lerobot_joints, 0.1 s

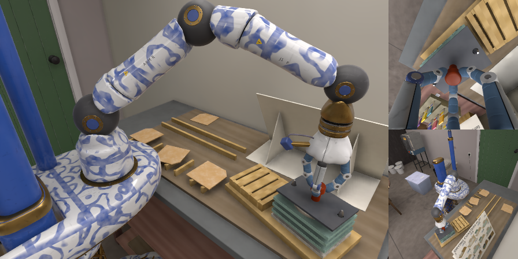R joints 37 47 -35 76 28 66 -82, 357 -469 946, 0 0 -100, 99 12 0, 25, tips 0 -21 146, 18 10 146, -17 10 146. Torso joints 537. Base. Camera -169 -596 1360, 61 64 -47, 71 -71 -4
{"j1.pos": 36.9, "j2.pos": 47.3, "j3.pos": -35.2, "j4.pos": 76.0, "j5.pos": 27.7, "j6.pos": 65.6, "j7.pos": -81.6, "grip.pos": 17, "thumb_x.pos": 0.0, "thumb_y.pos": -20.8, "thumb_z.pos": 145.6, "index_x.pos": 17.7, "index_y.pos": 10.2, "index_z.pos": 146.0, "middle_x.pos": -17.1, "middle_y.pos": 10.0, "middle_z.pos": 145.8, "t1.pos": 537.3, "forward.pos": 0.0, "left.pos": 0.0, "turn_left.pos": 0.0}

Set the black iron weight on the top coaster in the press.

{"j1.pos": 37.0, "j2.pos": 47.7, "j3.pos": -34.8, "j4.pos": 76.8, "j5.pos": 28.0, "j6.pos": 64.3, "j7.pos": -81.9, "grip.pos": 7, "thumb_x.pos": 0.0, "thumb_y.pos": -5.8, "thumb_z.pos": 138.6, "index_x.pos": -1.3, "index_y.pos": -1.8, "index_z.pos": 134.0, "middle_x.pos": 0.9, "middle_y.pos": -1.0, "middle_z.pos": 134.8, "t1.pos": 537.5, "forward.pos": 0.1, "left.pos": -0.1, "turn_left.pos": 0.0}
